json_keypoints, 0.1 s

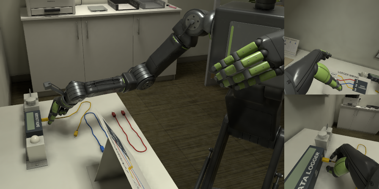R 406 -676 44, 38 -33 -86, -67 -74 -1, 14, tips 15 27 124, 15 68 126, 7 42 70, -10 41 62, -21 39 56. L 529 71 492, 4 -76 -65, -98 9 -16, 96, tips 15 12 123, 21 -106 124, 4 -106 125, -13 -107 122, -28 -104 102. Base. Camera 1120 247 719, -75 -49 -45, -56 83 2
{"right": {"points": [360.0, -636.7, 148.1, 416.8, -663.8, 44.6, 394.3, -688.9, 44.3], "thumb": [14.7, 26.5, 124.2], "index": [15.5, 68.2, 125.9], "middle": [6.7, 42.2, 70.1], "ring": [-10.1, 40.8, 62.2], "little": [-21.2, 39.1, 55.9]}, "left": {"points": [524.6, 162.9, 569.2, 472.5, 76.4, 482.2, 586.5, 66.4, 501.2], "thumb": [15.0, 12.0, 123.1], "index": [21.1, -105.6, 124.2], "middle": [4.0, -106.2, 125.3], "ring": [-12.6, -106.9, 121.5], "little": [-28.1, -104.4, 102.2]}, "base": [0.0, 0.0, 0.000]}

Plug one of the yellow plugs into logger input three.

{"right": {"points": [355.6, -633.7, 165.4, 419.5, -653.4, 62.2, 383.5, -693.3, 61.6], "thumb": [14.7, 14.5, 124.2], "index": [14.5, 80.2, 124.9], "middle": [6.7, 43.2, 73.2], "ring": [-10.1, 40.8, 64.2], "little": [-20.8, 38.9, 58.7]}, "left": {"points": [522.7, 164.1, 569.9, 470.7, 77.5, 482.9, 584.7, 67.7, 501.9]}}
